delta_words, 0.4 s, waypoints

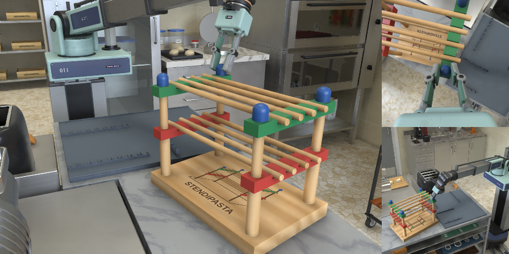R 73 164 848, -28 88 -38, -80 0 60, 25. Base. Camera 437, 0 36 93, 100 0 0

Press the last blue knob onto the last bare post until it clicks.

R right 0 tipaway 0 open 39 B500500500
